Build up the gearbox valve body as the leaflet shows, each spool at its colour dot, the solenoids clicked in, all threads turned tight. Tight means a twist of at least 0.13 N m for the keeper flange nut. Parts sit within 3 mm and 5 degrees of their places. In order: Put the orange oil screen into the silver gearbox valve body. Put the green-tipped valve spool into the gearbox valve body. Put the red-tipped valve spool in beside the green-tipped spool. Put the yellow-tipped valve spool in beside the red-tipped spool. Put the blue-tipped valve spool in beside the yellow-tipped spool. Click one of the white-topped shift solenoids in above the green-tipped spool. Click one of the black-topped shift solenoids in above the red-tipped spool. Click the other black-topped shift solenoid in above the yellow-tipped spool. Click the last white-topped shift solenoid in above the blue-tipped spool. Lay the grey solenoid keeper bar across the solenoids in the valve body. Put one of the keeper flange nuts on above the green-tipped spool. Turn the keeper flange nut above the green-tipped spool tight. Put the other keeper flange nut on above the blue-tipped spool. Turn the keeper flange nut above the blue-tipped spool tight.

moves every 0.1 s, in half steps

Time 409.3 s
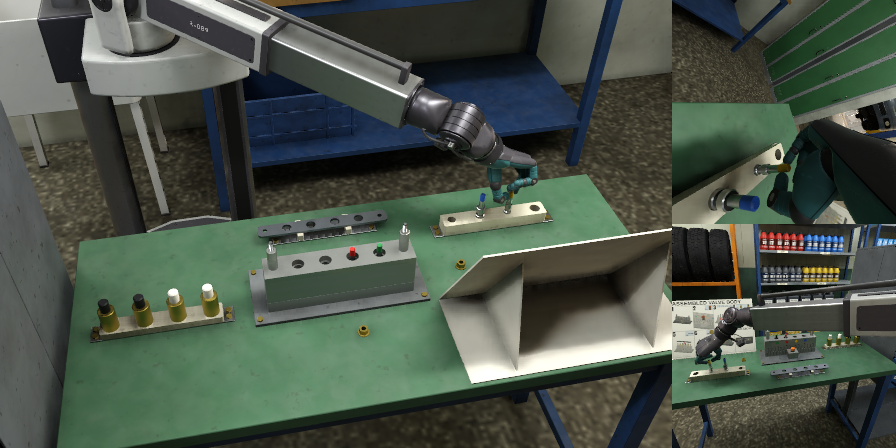C542 R587734527523593470579500561000t517533604i519559604m506536586r491531578l482532570e534681534

Rt500504500i501496499
Rt500504500i501496499
Rt500502500i499500500
Rt500501499i500498499m500500499r500500499
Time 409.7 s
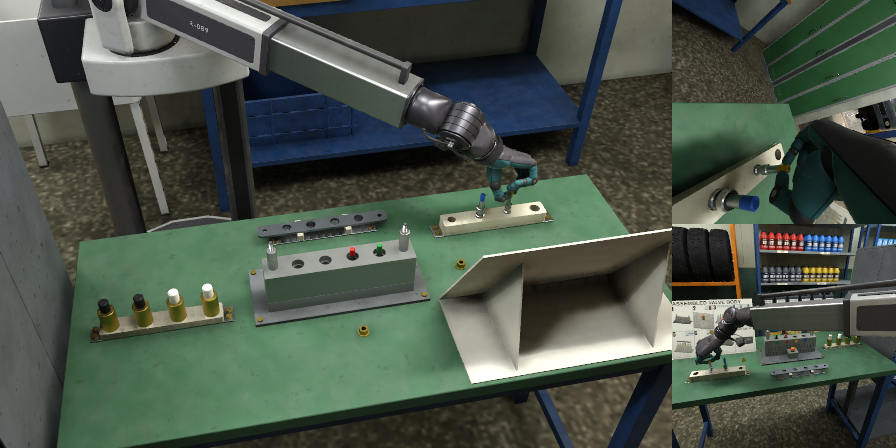C542 R587734527523593470579500561000t517535604i519557604m506536586r491531578l482532570e534681534

Rt501503497i501496497m500498496r500499496l501499497
Rt501504497i501494496l502499496
Rt500505497i501493496m500498496r500499496
Rt500504498m500498496r500499496l502499496
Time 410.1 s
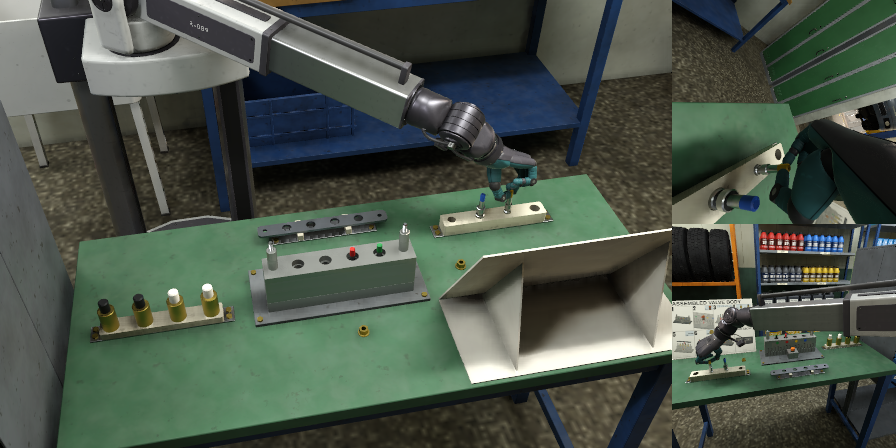C542 R587734527523593470579500561000t518537604i519556603m506534582r492530575l483531566e534681534

Ri501494497m500498496r500499496l501499496
Rm500499496r500499496l501499496
Rm500499496r500499496l501499496
R499490497m500499496r500499496
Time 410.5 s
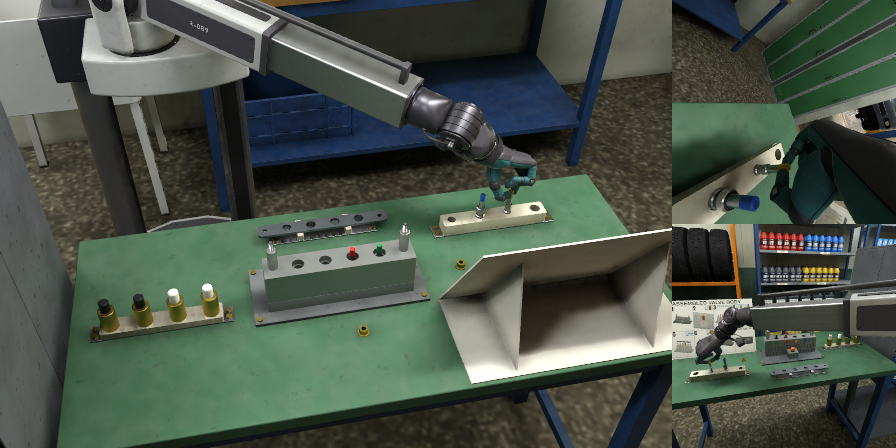C542 R587733527523593470579500561000t518537604i519557604m507533577r492529570l484530561e534681534

R499480497m500499496r500499496l500500498
R498464499m500499496r500499496
R496450498
R487430495m500500497r500500496l500501499
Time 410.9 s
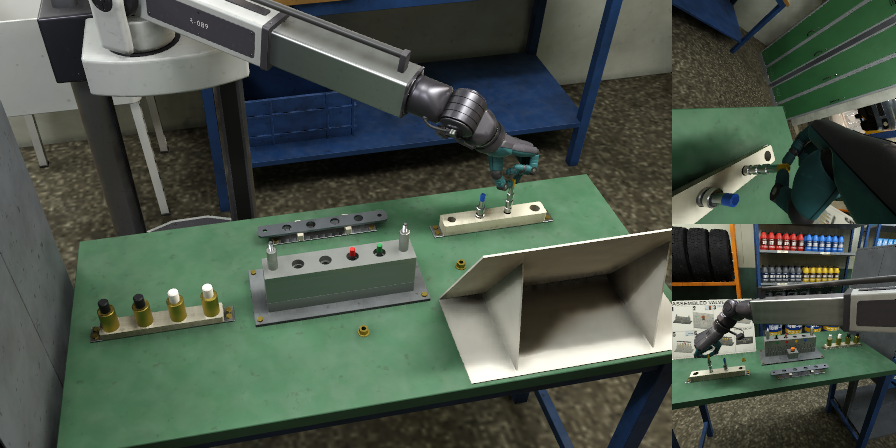C542 R586725527523593470579500561000t518537604i519557604m507531573r492528567l483530559e533675534

R474414489501502498500
R445418481500506500500
R416430470500510500500m500501498r500500497l501501499
R394454461500512500500
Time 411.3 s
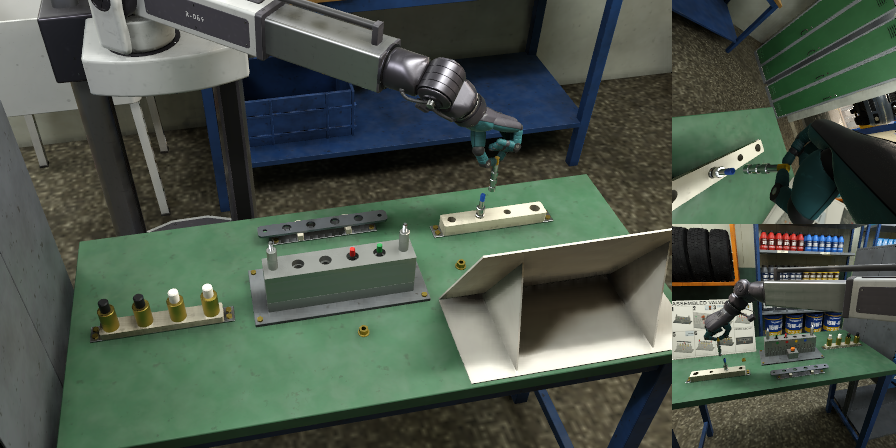C542 R573708522522592469582500557000t518537604i519557604m507532570r492528565l483531557e522660533

R384478458500512500500
R382490455500514500500
R382492455500514500500
R383494451501516503500
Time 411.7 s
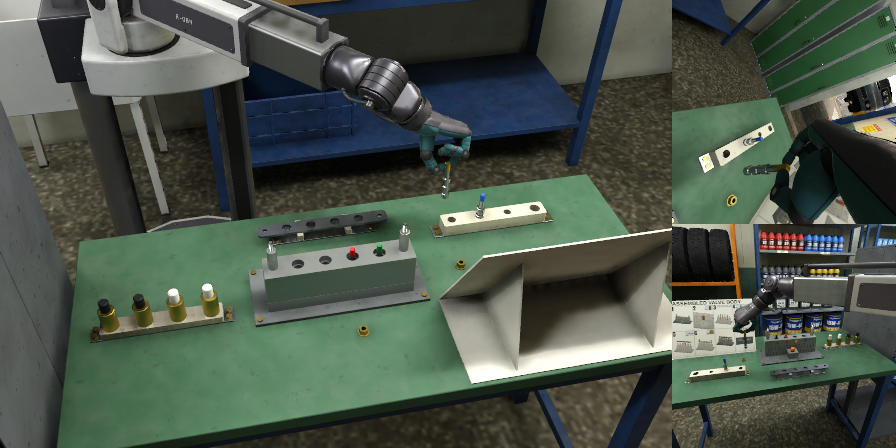C542 R547706513519592467587499549000t518537604i519557604m507533570r492528564l483531556e498657529

R384494447501516503500
R386494441499516502500
R389496436499516502500
R394496430499516502500
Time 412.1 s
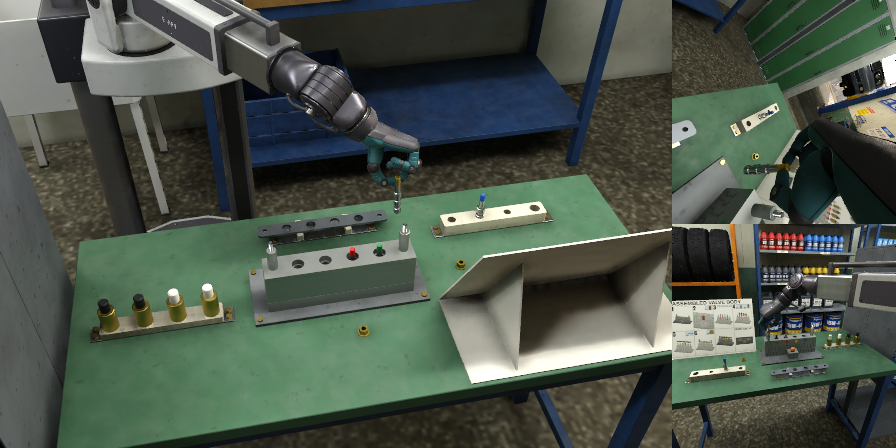C542 R523704501515592465593499538000t518537604i519557604m507533570r492528564l483531556e477656524

R395494423499516502500
R397494420500514500500
R401498422500514500500
R411506429501512503500
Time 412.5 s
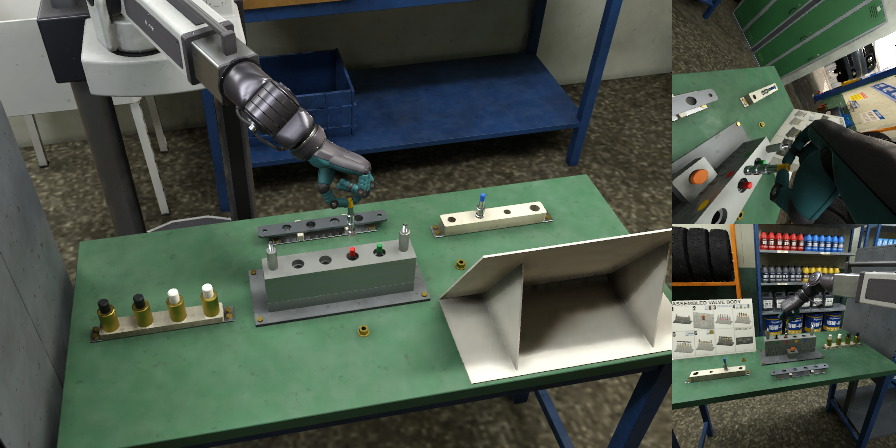C542 R502703484512592463596499528000t518537604i519557604m507533570r492528564l483531556e458655514

R424514438501510503500
R449522455499506502500
R472526476499504502500
R488518489
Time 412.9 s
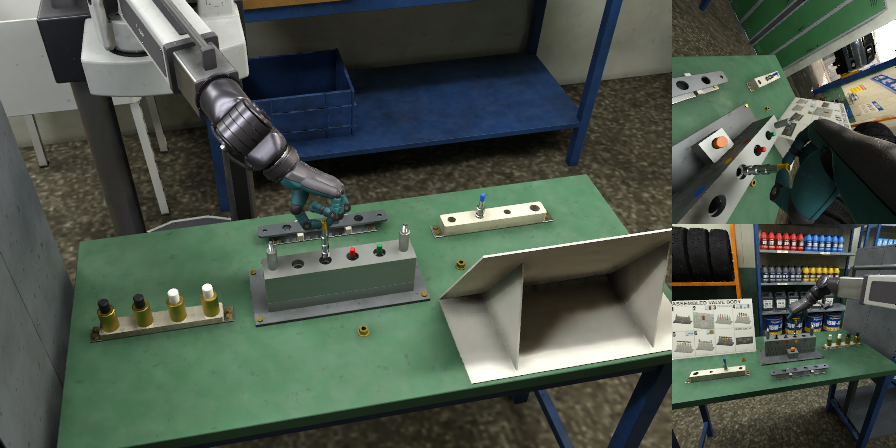C542 R492708477510592463597500524000t518537604i519557604m507533570r492528564l483531556e450658507

hold
hold
hold
hold
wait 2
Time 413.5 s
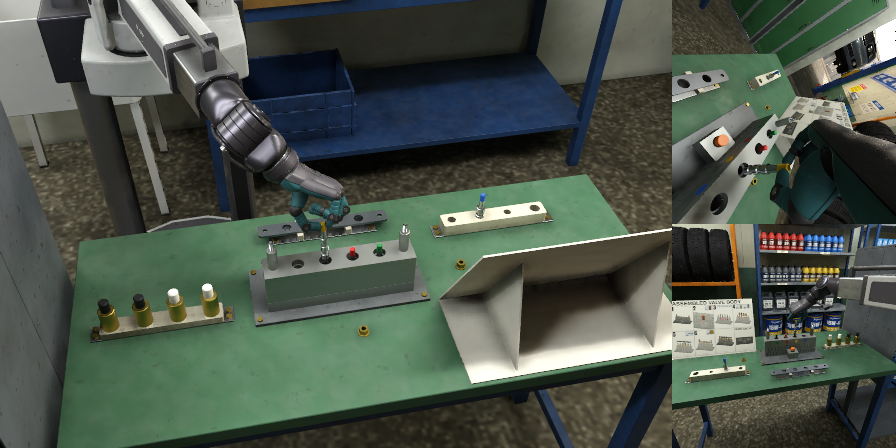C542 R492708477509592463597500524000t518537604i519557604m507533570r492528564l483531556e450659507

hold
hold
R501502498501500503500
R503504499502500505500
R501510498
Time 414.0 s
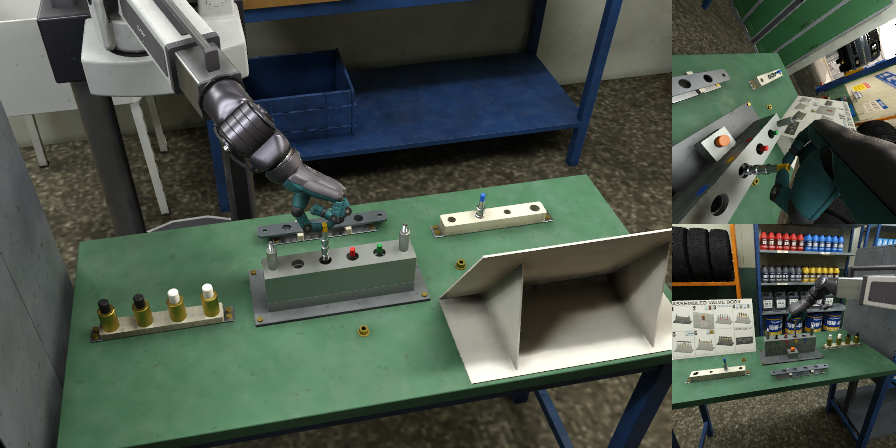C542 R493709477507593463597502524000t518537604i519557604m507533570r492528564l483531556e451659507

R499514497
R496514498
R496512498
R498510499t499503498i502493496l500500501
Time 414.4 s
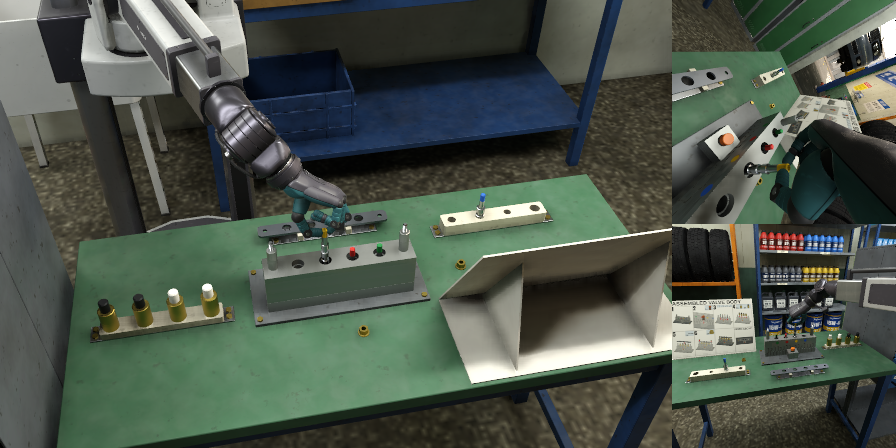C542 R493712477507593463597502524000t518537604i519557604m507533570r492528564l483531556e451661506

R498506499
R498504499
R499504497
hold
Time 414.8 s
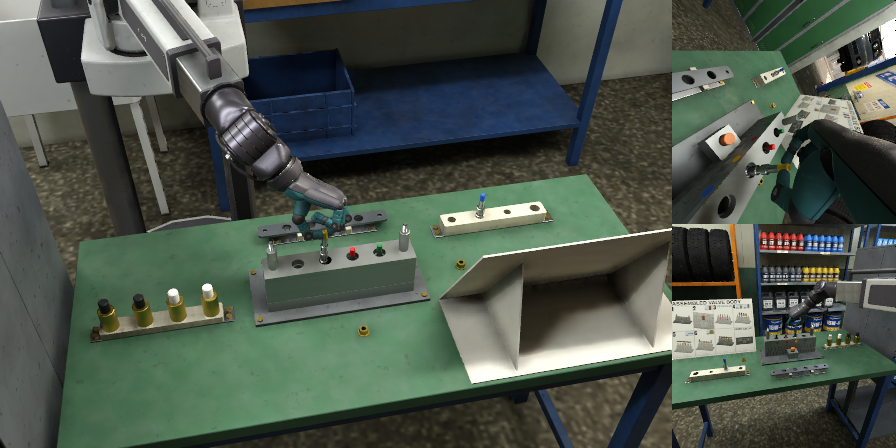C542 R493713477507593463597502524000t517537604i521556603m507533570r492528564l483531556e451662506

hold
R496502498
hold
hold
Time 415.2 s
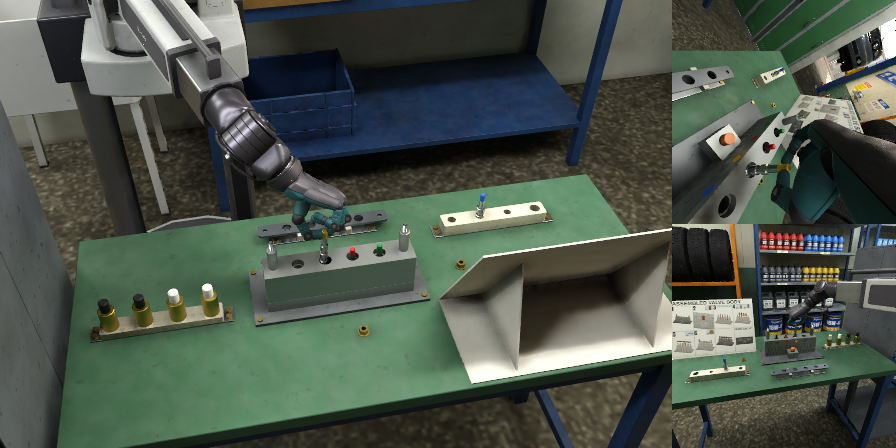C542 R493713477507593464597502524000t517537604i521556603m507533570r492528564l483531556e451662506

hold
hold
R498498499
R498494499
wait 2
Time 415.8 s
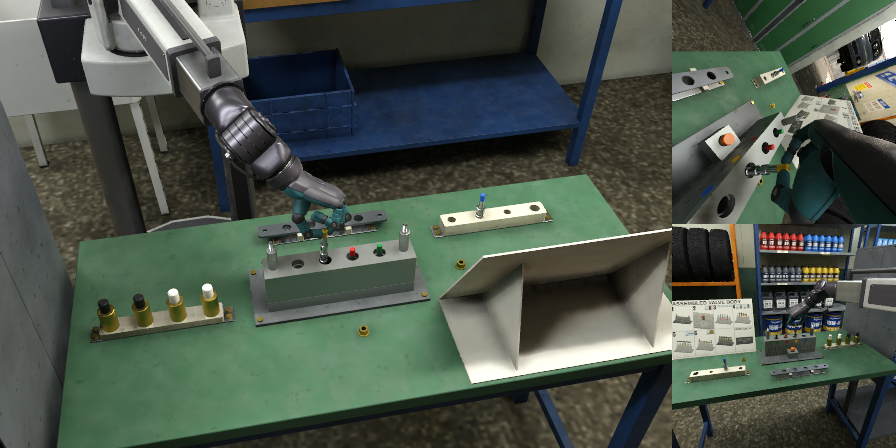C542 R493713477507593464597502524000t517537604i521556603m507533570r492528564l483531556e451662507

Rt501504497
hold
hold
hold
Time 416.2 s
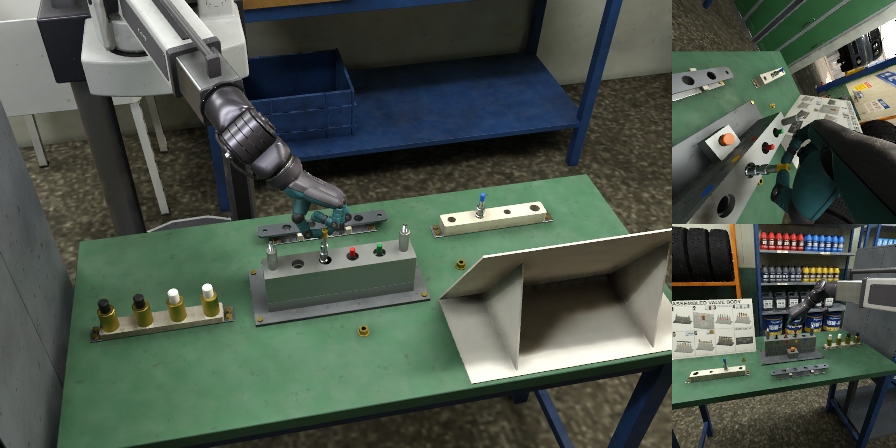C542 R493712477507593463597502524000t517537604i521556603m507533570r492528564l483531556e451662507

hold
R499498497498500495500
R497498496498500490500
hold
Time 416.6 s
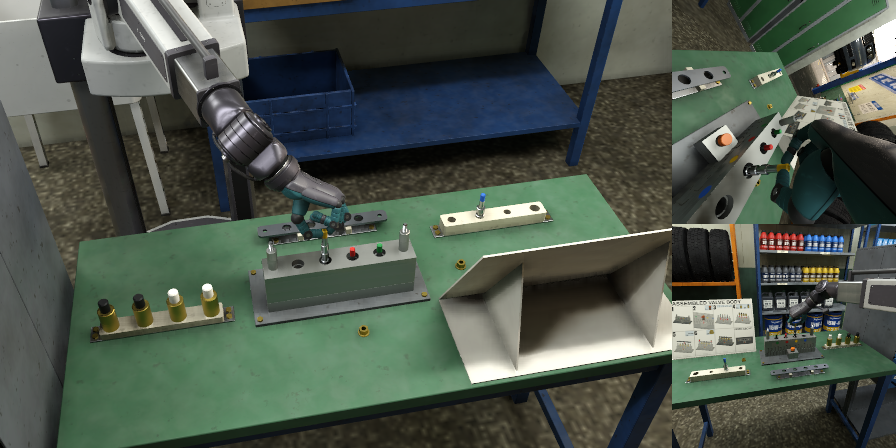C542 R493712476511592463597498524000t517537604i521556604m507533570r492528564l483531556e450662507

R498500499
R498502499501500498500
R498502499
R498502499
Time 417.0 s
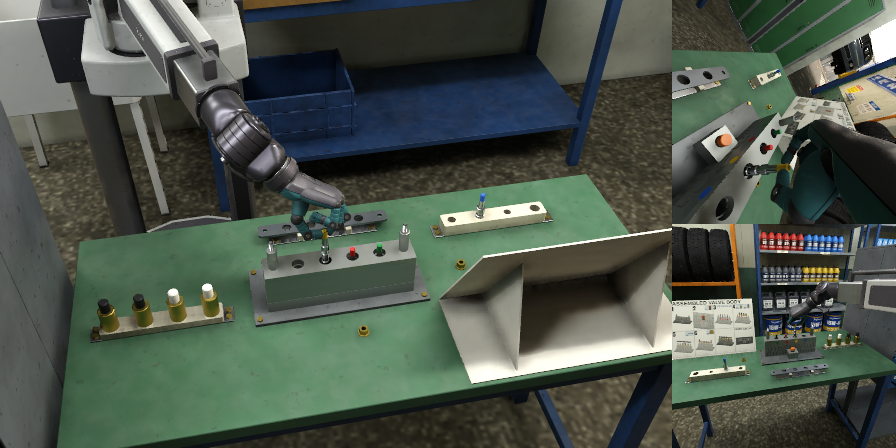C542 R493713477512592463597497524000t517537604i521556604m507533570r492528564l483531556e449663507

R498504499
Rt502504497
hold
hold
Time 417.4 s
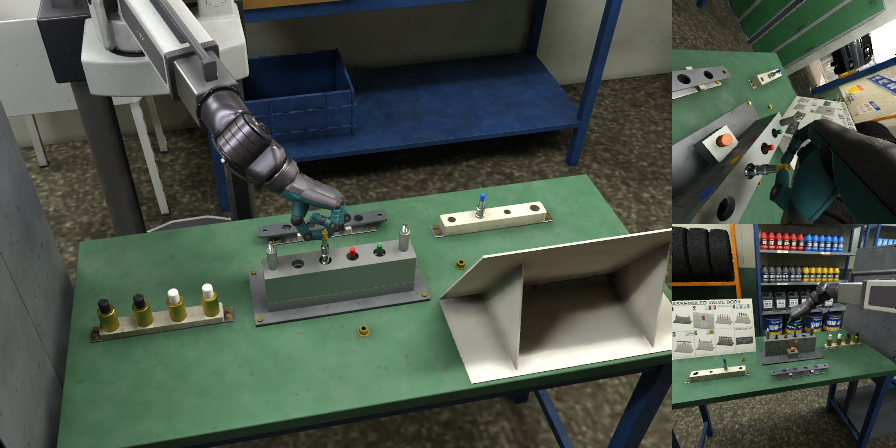C542 R493713477512592463597497524000t518537604i521556604m507533570r492528564l483531556e449664507

hold
hold
hold
hold
R498506499
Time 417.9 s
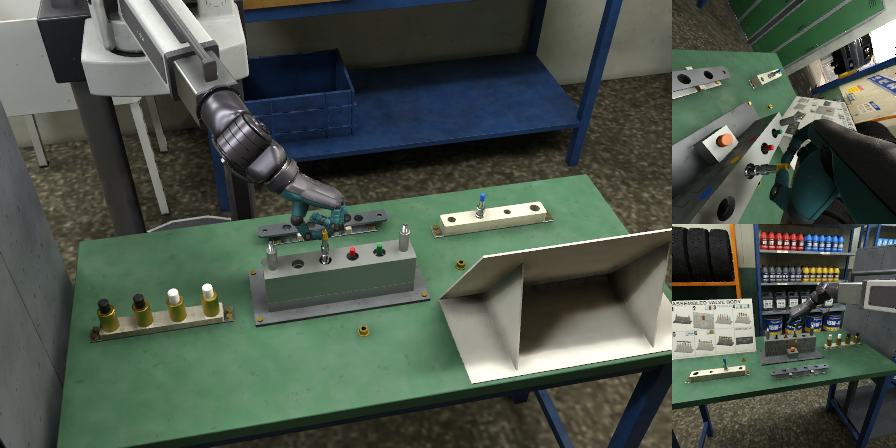C542 R493713477512592463597498524000t518537604i521556604m507533570r492528564l483531556e449664507

R498514499
R499522497
R499526497
R498530499
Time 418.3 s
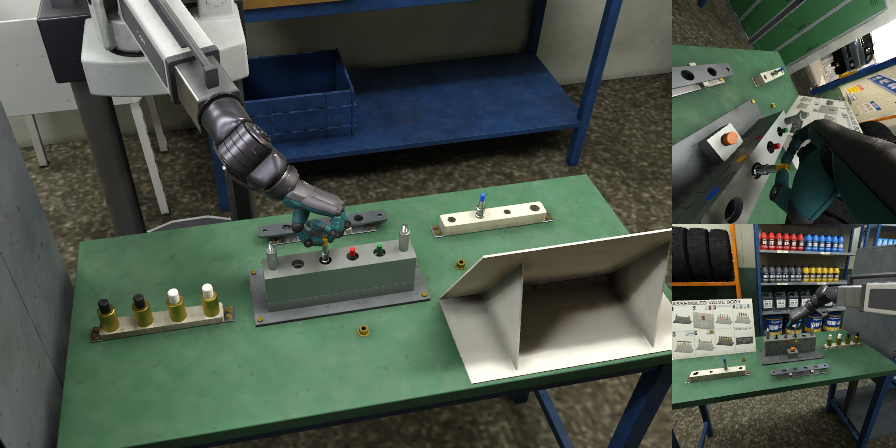C542 R493718476512592463597498524000t518537604i521556604m507533570r492528564l483531556e449667507

R496532498
R496528498
R498522499
R498514499
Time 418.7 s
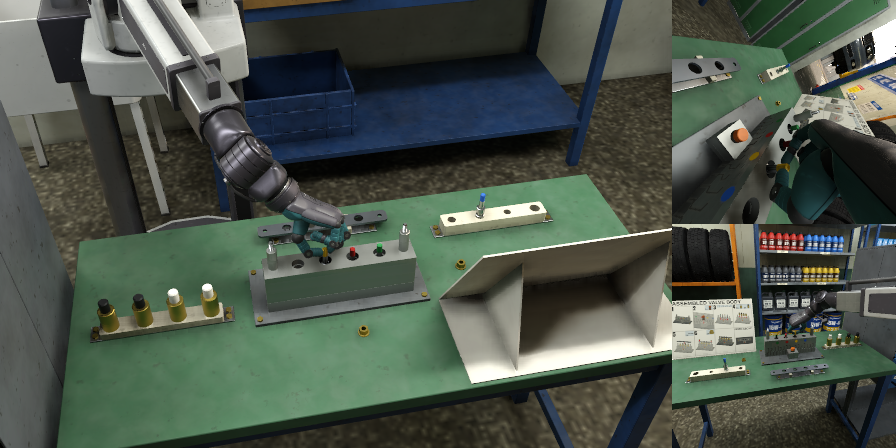C542 R493724477512592463597497524000t518537604i521556604m507533570r492528564l483531556e449673507

R498508499
R498504499
hold
hold
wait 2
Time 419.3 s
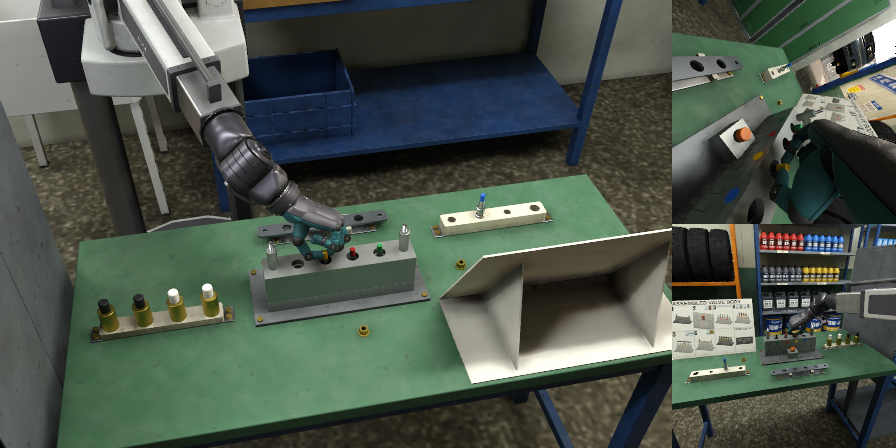C542 R493725477512592463597497524000t518537604i521556604m507533570r492528564l483531556e449674507

R498500499t501502499i500497498
R498502499t499500500i500500499r500500501
Rt500499500i500501500r500500501
Rr500500499
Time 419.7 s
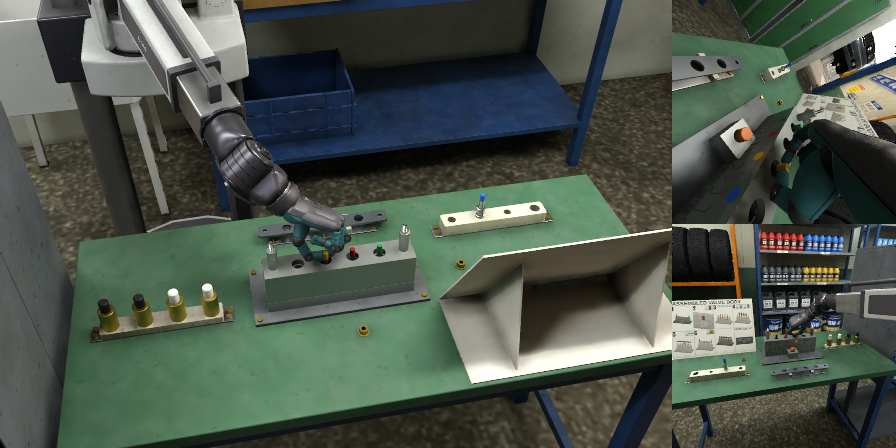C542 R493726477512592463597497524000t518536605i521558604m507533570r492528565l483531557e449674507

Rt500498500r500500499
Ri500501500
Rt500495500i500505501m500500501r500500501
Ri499503501m500501507r500500503l500500502
R499496497i498504501m500501510l500499506
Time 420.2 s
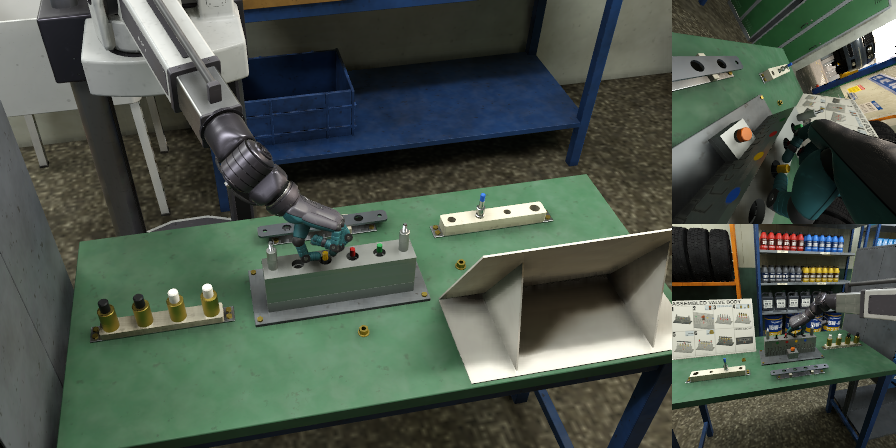C542 R493726477512592463597497524001t518531604i520562605m507533574r492528566l483531558e449674507

R499492497t500495500i498506500m500502511r499502506l499500506
R498482499t499493500i497508500m500502508r499502506l499501507
R498470499t499493501i498508500m500502506r499501505l500501504
R514460507t499497499m500502504r500500505
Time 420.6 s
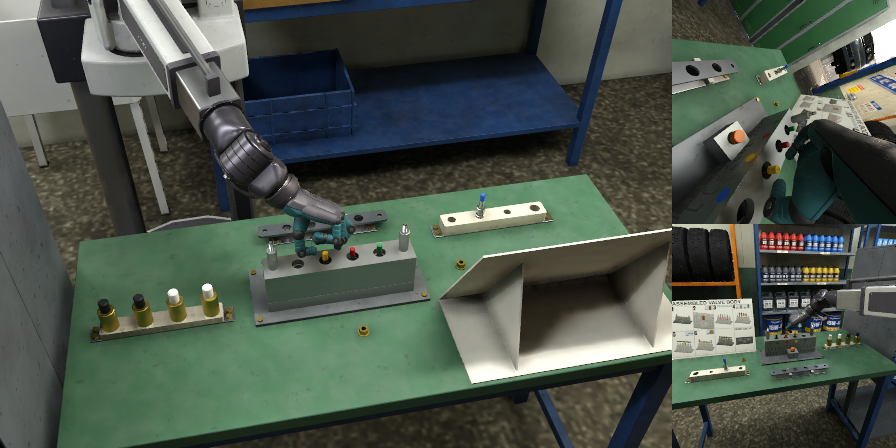C542 R493721477512592463597497524014t517524605i517570605m507535584r492530573l482531565e449671507

R536460521t500499499r500501503l500501502
R564468538m499501502r500502504l500501505
R584482550500502500500l500501505
R599494558
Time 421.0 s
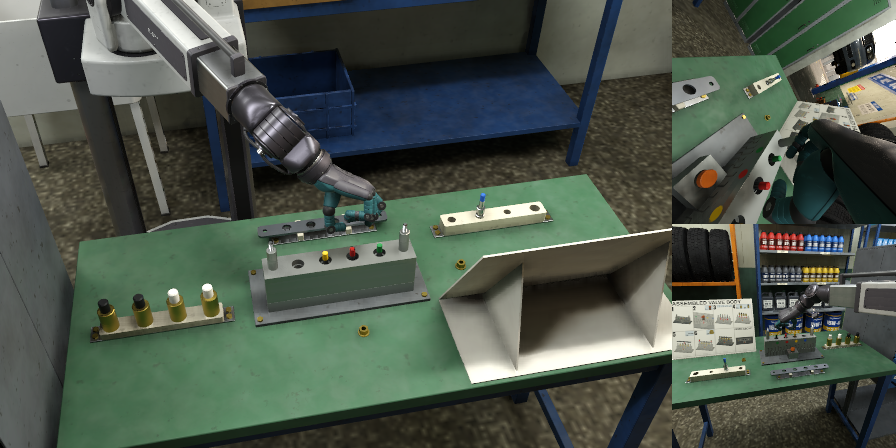C542 R509715486510592463597498523015t517524604i517572605m506536586r492532578l482532569e461665514

R599500560500502500500
R599502560502502501500l500500501
R599502560503502499500
R599502560501502498500
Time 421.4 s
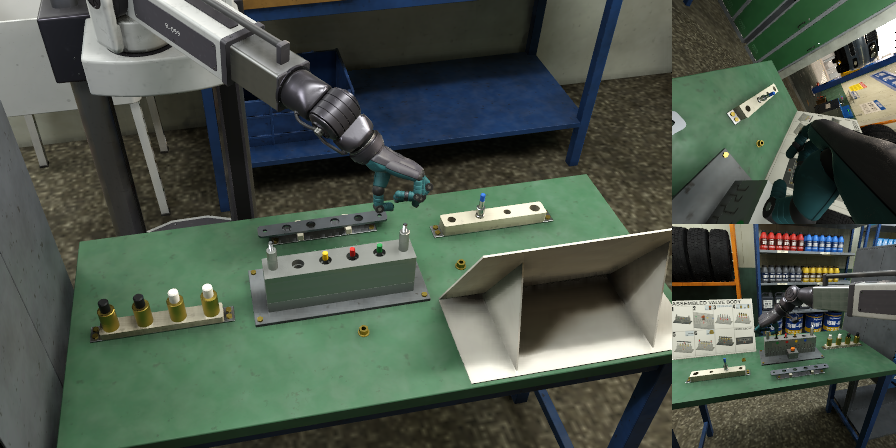C542 R531716500508593463598499521015t517523604i517572605m506536587r492532578l482532570e480665524

R601502561501502498500
R601502561
R599504560501502498500
R598508559
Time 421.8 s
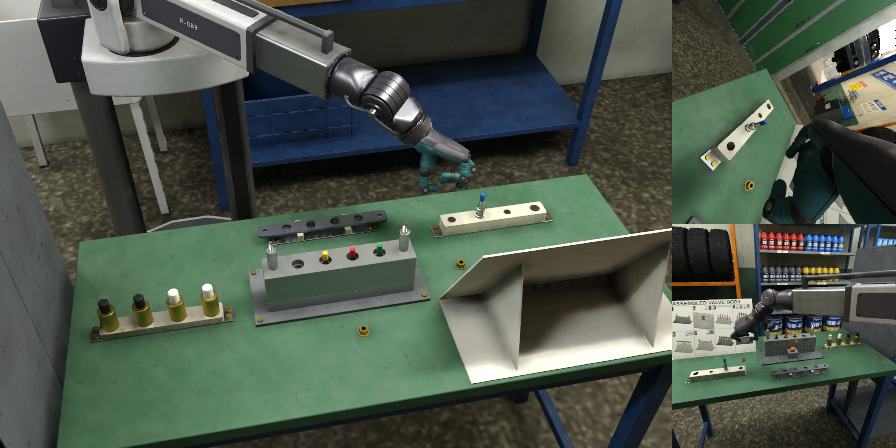C542 R553717513507593463598500519015t517523604i517572605m506536587r492532578l482532570e499666536

R598516559
R583530549503500499500
R564544538
R538546522500500500500
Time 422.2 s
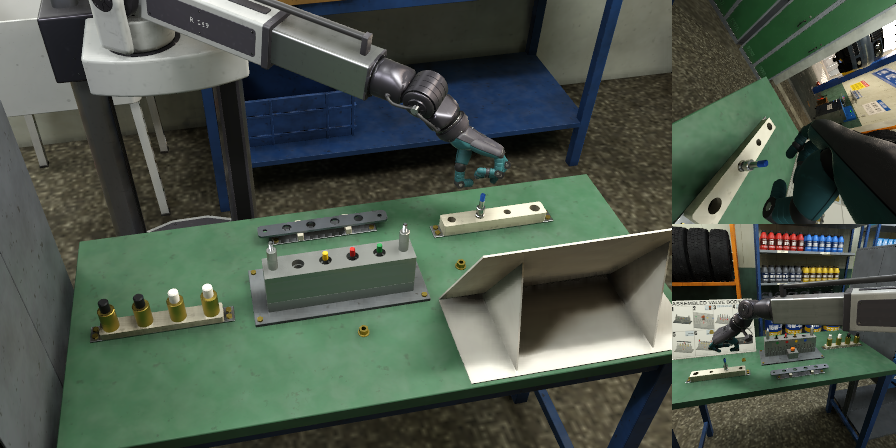C542 R570725524507593464598500519015t517523604i517572605m506536587r492532578l482532570e517671544

R514538507
R503522499
R498508499501500498500
hold
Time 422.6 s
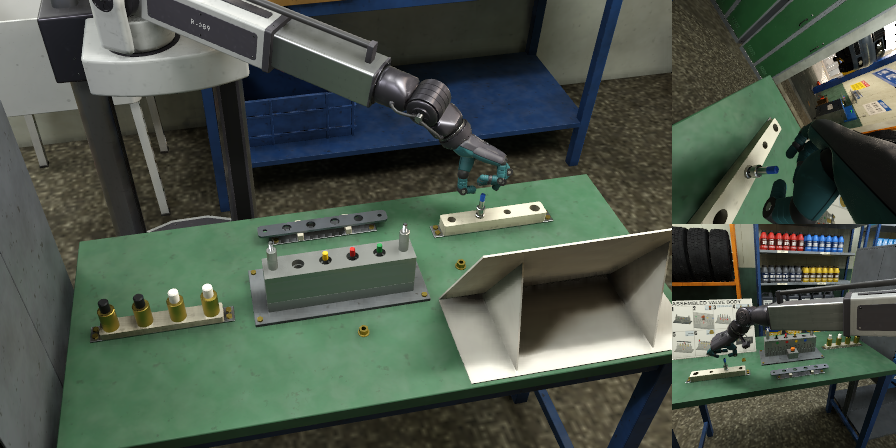C542 R571729525507593464598500519015t517523604i517572605m506536587r492532578l482532570e519676545

hold
hold
R499498497
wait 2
R500506496t500501500i500499500
R498512495t500504500i500496500
R498516495t500505500i500495500
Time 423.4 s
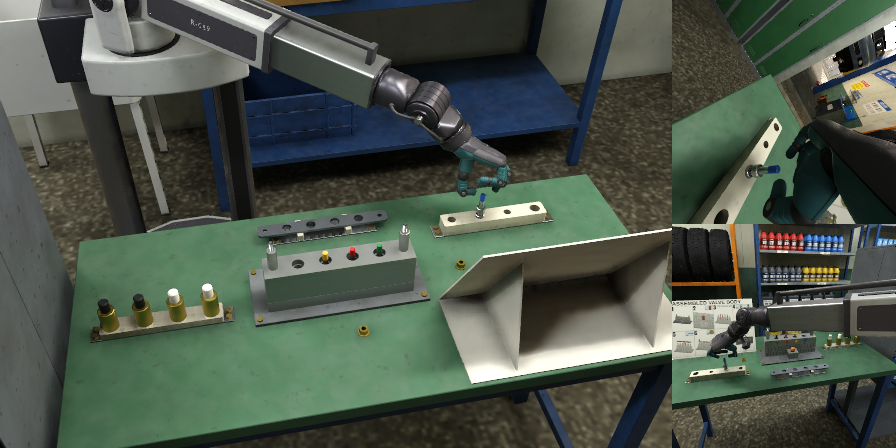C542 R571730524507593464598500519014t517525604i517571605m506536587r492532578l482532570e519677545

R500518496i500495500
R499516497t500503500i500495499
R498512499i501495499
Rt500502500i501495499
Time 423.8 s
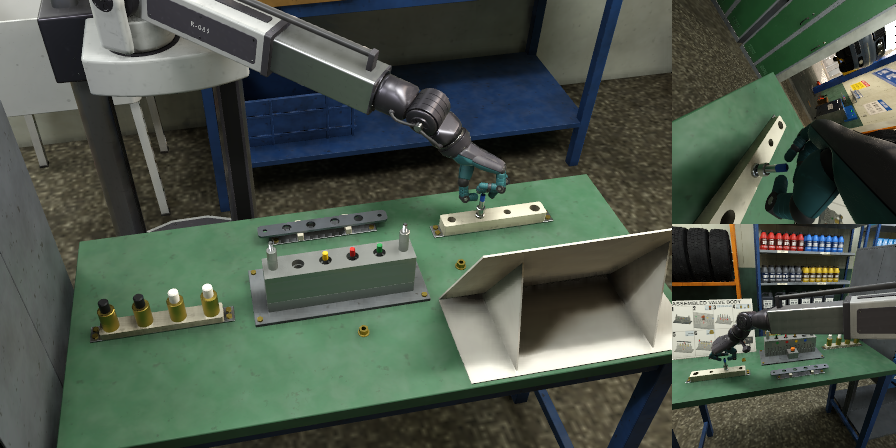C542 R571733524507593464598500519006t517529604i518565605m506536587r492532578l482532570e519680545

Rt500502500i501495499
Rt500503500i500495499
Rt500503500i500496499
Rt500504500i500496499
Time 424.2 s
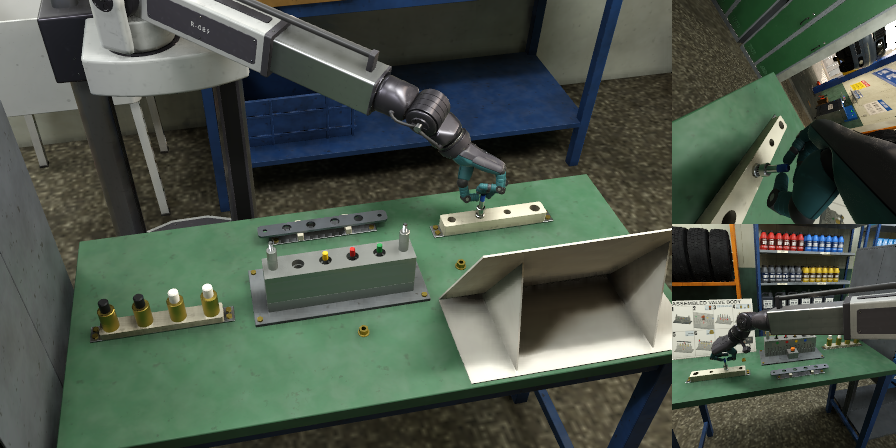C542 R571734524507593464598500519000t517533604i519559604m506536587r492532578l482532570e519680545

Rt500504500i500496499
Rt500504500i500496499
Rt500500499i500499500
Rt501502498i501497498m500499498r500499498l501500499
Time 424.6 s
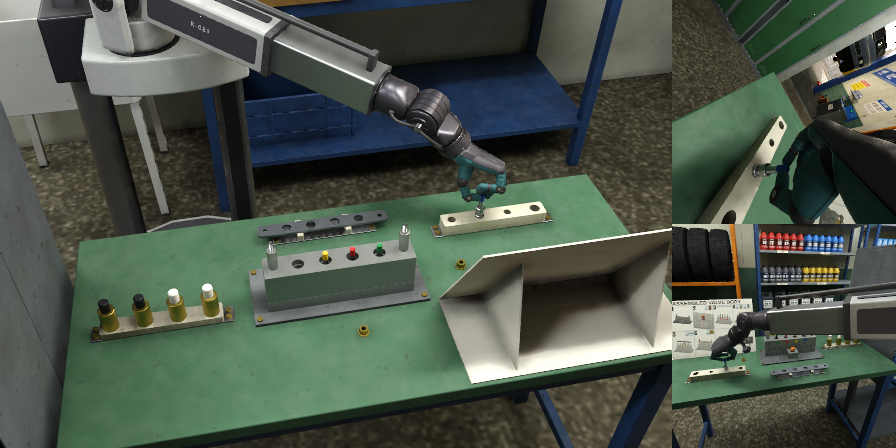C542 R571733524507593464598500519000t517535604i519557604m506536586r492532578l482532570e519680545

Rt501504497i501495497m501498496r500499496l501499496
Rm501498496l502499496
Rt500505498i501494497m500498496r500499496l502499496
Rm500498496r500499496l502500496
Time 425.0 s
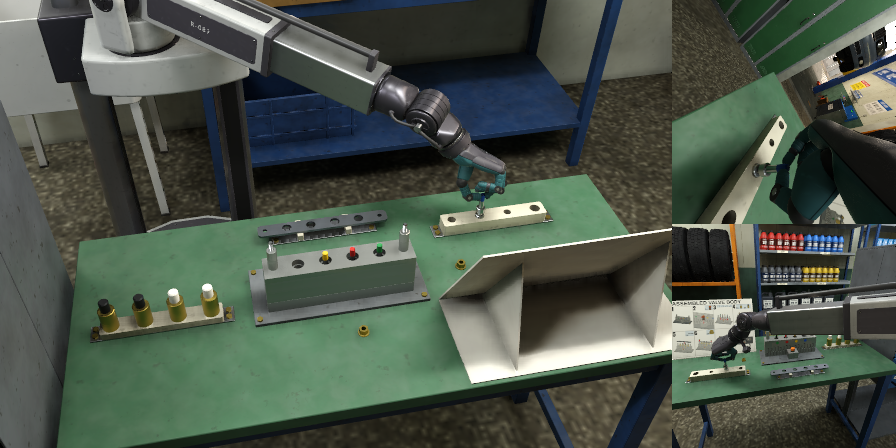C542 R571734524507593464598500519000t518537604i519557603m507534582r492531574l483531565e519680545

Rm500499496r500499496l501499496
Rm500499496r500499496l501499496
R499492497m500499496r500499496l500499496
R499480497m500499496r500499496
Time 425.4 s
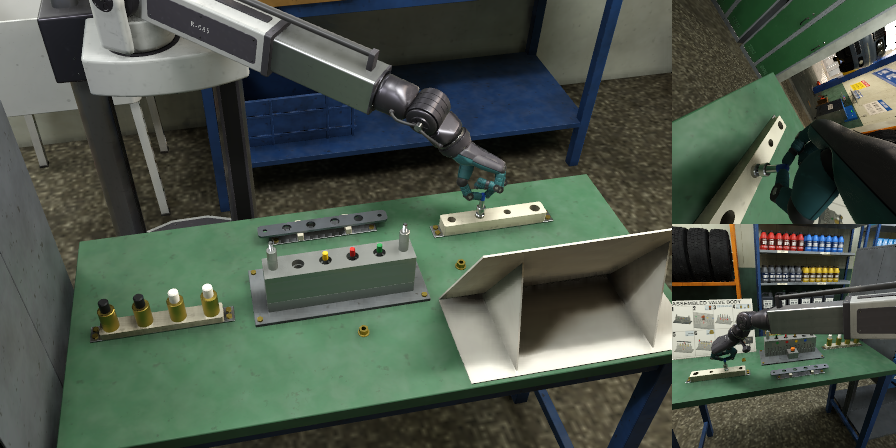C542 R571732524507593464598500519000t518537604i519557604m507533577r492529570l484530560e519680545

R499464497m500499496r500499496l500500498
R493452496m500499496r500499496l500501498
R471440483500504500500
R442438468500510500500m500500497r500500496
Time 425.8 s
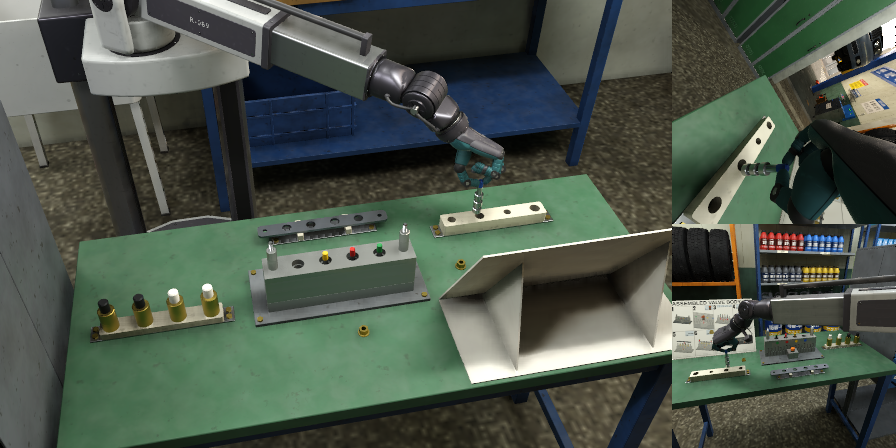C542 R567721522506593464599500516000t518537604i519557604m507532573r492528566l483531557e517671544

R415446451500514500500
R397458442500518500500
R388466438500520500500
R385472436502522501500
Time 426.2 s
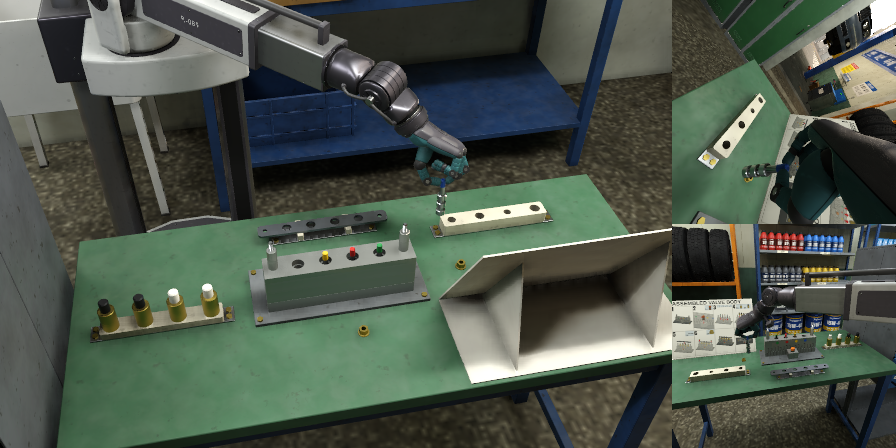C542 R544713510502593463600499503000t518537604i519557604m507532571r492528565l483531557e498663539

R386474437501524503500
R386472437499524502500
R385472436499524502500
R385472436499524502500
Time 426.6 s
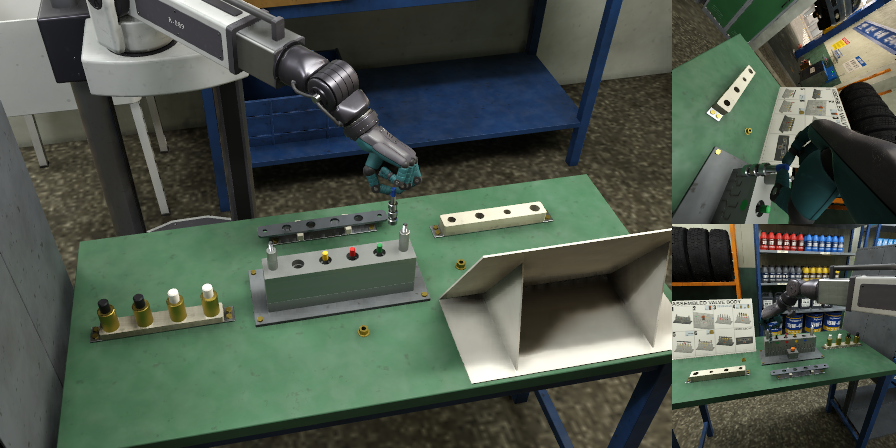C542 R520707496495593464599499485000t518537604i519557604m507532571r492528565l483531557e478658533

R385472436499524502500
R386472437502524501500
R385476434502524501500
R387482435499522502500
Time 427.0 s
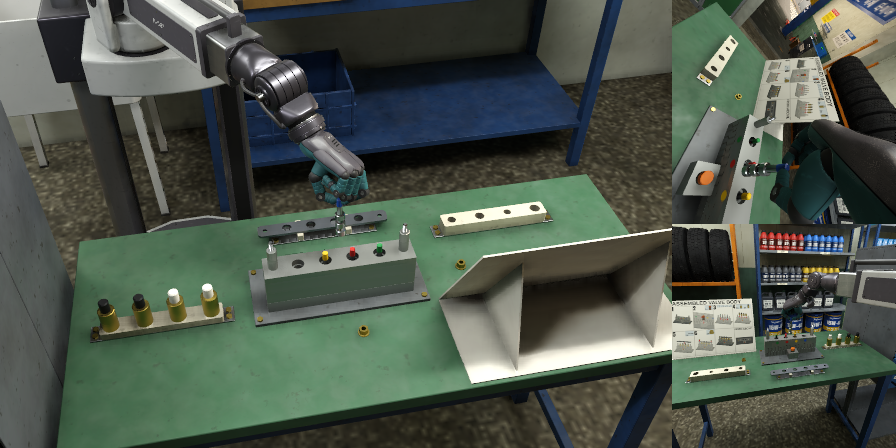C542 R495701483490593466595499469000t518537604i519557604m507532571r492528565l483531557e460653526

R395502441499518502500
R411524450499514502500
R443536466499510502500
R474534484
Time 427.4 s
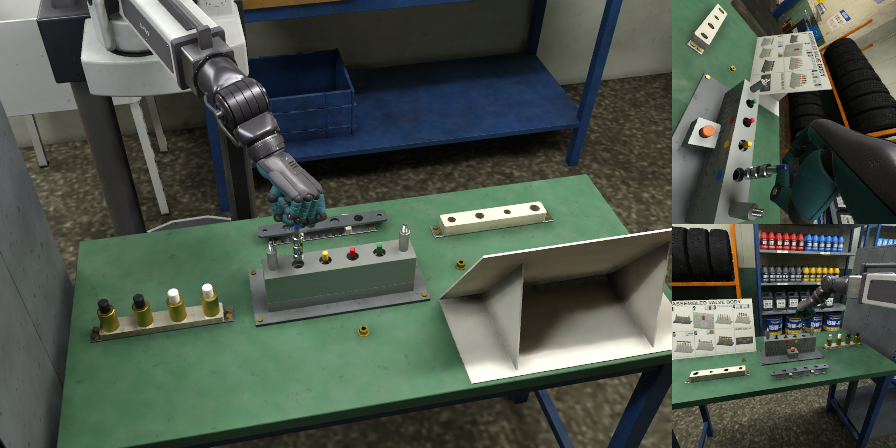C542 R479706475486593467592499460000t518537604i519557604m507532571r492528565l483531557e447656520

R492522494
hold
hold
hold
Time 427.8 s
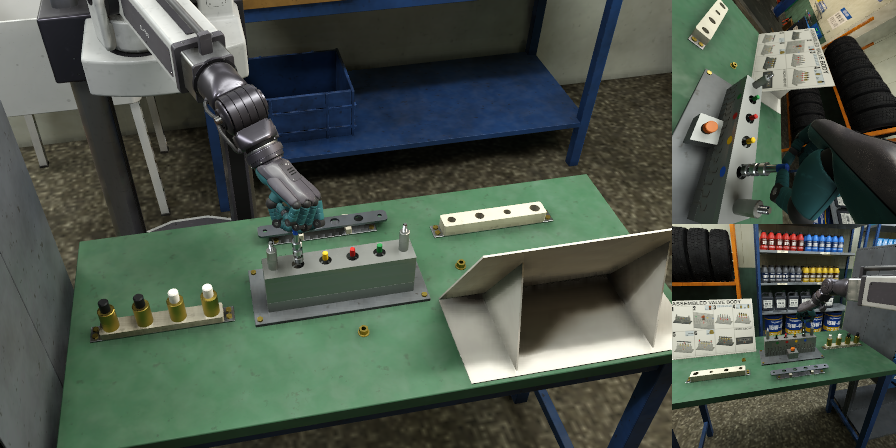C542 R479708474486593467592500460000t518537604i519557604m507532571r492528565l483531557e447658520

R498500499
hold
hold
hold
